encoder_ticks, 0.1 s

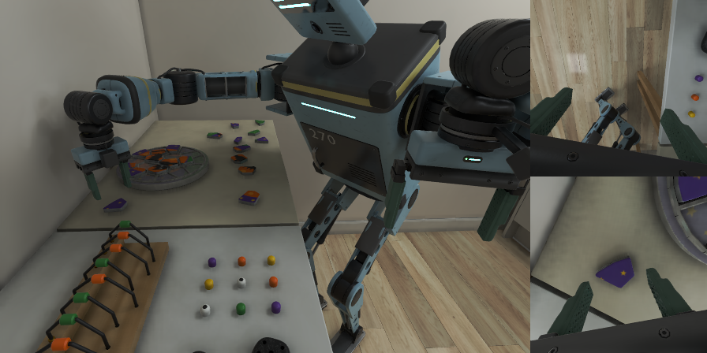R joints 122 34 -87 64 88 -93 110, 651 -285 57, -1 -1 -100, -99 -17 1, 67. L joints 122 73 -59 121 -73 116 -90, 392 363 201, 0 0 -100, 61 -79 0, 110. Torso joints 323. Base. Camera 773 445 439, -58 -66 -48, -76 65 1
3437,2431,1059,2773,3053,992,3304,67,3434,2874,1375,3427,1213,3364,1021,110,323,0,0,2048

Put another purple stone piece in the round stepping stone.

3433,2411,1058,2746,3046,999,3290,67,3434,2874,1375,3427,1214,3363,1021,110,323,0,0,2048
